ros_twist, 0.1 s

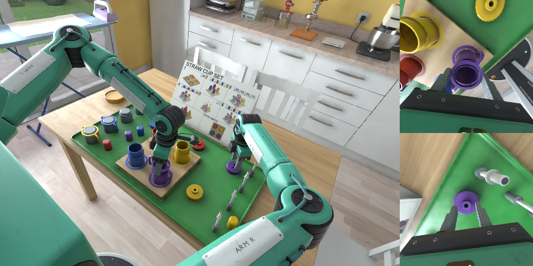R 720 -162 55, 0 0 -100, -70 -72 0, 40. L 473 26 118, -8 13 -99, -88 -47 1, 67. Base. Camera 131 -329 721, 63 39 -67, 60 -80 10

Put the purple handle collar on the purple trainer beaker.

right_twist: {linear: {x: -0.003, y: 0.003, z: 0.004}, angular: {x: 0.00, y: 0.00, z: 0.00}}
right_gripper: {position: 0.040}
left_twist: {linear: {x: -0.012, y: 0.030, z: -0.019}, angular: {x: -0.11, y: -0.09, z: 0.00}}
left_gripper: {position: 0.052}
cmd_vel: {linear: {x: 0.000, y: 0.000}, angular: {z: 0.00}}
